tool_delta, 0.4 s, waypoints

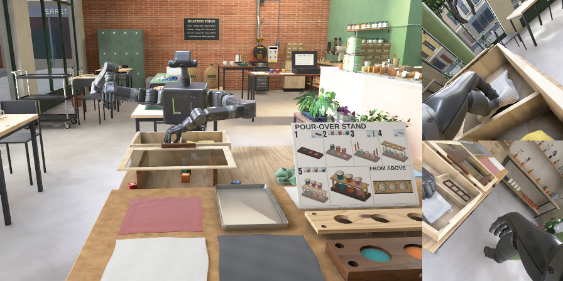R -523 338 1959, 1 100 0, 14 0 -99, 36, tips 15 21 124, 21 72 125, 4 72 125, -13 73 121, -28 75 109. L -218 539 1905, -26 97 -2, 96 26 6, 2, tips 13 -35 124, 22 -51 126, 5 -53 127, -12 -48 122, -28 -49 109. Base. Camera 1391, 0 26 97, 100 0 0

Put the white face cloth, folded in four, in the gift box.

R500500500500500500501t500500500i500500500m500500500r500500500l500500500 L500502502500500500498t507458477i497524488m500515492r500500500l501500500
